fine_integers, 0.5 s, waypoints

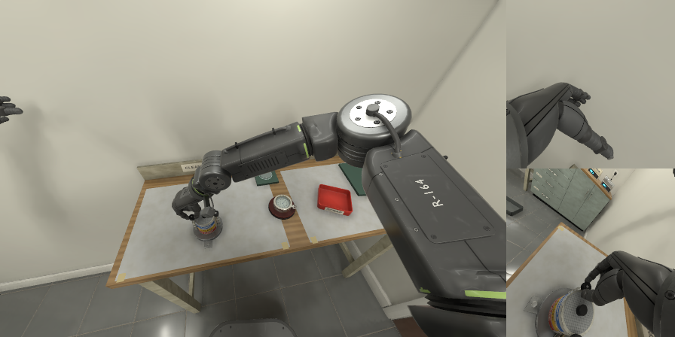R 397 169 82, 0 0 -100, 8 100 0, 4, tips 10 28 104, 15 51 106, 6 38 58, -8 34 53, -18 34 47. L 500 502 366, 79 -58 -22, -58 -81 3, 81, tips 13 10 103, 18 -89 104, 3 -90 105, -11 -90 102, -24 -88 86. Base. Camera 135 1 518, 72 -3 -69, -3 -100 0
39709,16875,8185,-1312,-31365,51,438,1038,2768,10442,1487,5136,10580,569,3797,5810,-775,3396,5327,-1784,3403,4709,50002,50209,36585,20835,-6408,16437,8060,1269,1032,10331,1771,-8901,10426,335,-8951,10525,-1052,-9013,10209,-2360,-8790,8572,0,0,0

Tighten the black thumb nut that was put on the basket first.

39726,16827,8212,-1336,-31370,63,875,307,2597,10446,2254,5342,10586,569,3793,5726,-776,3398,5342,-1744,3403,4624,50002,50184,36599,20845,-6407,16423,8060,1269,1032,10331,1771,-8900,10427,335,-8949,10526,-1052,-9013,10209,-2360,-8790,8572,6,-4,1
